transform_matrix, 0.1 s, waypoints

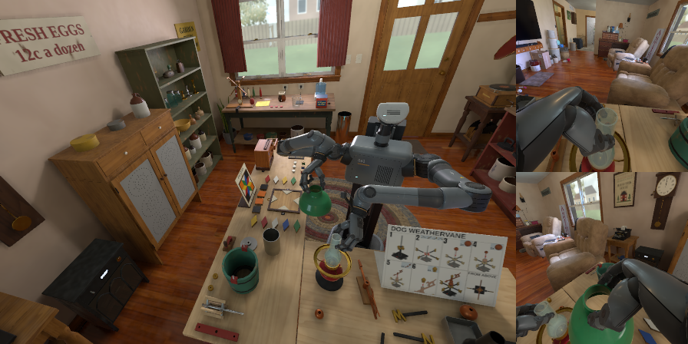R 467 -211 411, 50 43 -75, 66 -75 1, 50, tips 17 12 124, 26 79 125, 6 78 125, -14 43 57. L 606 -63 285, 38 -54 -75, -81 -58 0, 33, tips 18 -21 124, 26 -71 125, 6 -70 124, -14 -43 56. Base. Camera 1200 1 1074, -66 -46 -59, -50 86 -11
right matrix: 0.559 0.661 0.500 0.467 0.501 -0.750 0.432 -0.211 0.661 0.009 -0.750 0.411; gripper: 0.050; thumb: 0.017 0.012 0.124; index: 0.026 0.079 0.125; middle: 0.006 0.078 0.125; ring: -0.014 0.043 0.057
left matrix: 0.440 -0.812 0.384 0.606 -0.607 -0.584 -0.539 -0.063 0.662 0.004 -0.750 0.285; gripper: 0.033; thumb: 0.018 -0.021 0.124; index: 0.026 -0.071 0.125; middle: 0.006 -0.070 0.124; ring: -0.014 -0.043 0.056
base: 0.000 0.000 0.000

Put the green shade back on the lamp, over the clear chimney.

right matrix: 0.566 0.655 0.501 0.468 0.492 -0.756 0.432 -0.211 0.662 0.002 -0.749 0.412; gripper: 0.036; thumb: 0.020 0.037 0.120; index: 0.026 0.066 0.123; middle: 0.006 0.066 0.122
left matrix: 0.445 -0.811 0.379 0.607 -0.608 -0.584 -0.538 -0.063 0.658 0.008 -0.753 0.283; gripper: 0.037; thumb: 0.018 -0.019 0.124; index: 0.026 -0.074 0.125; middle: 0.006 -0.073 0.124; ring: -0.013 -0.043 0.056
base: 0.000 0.000 -0.001
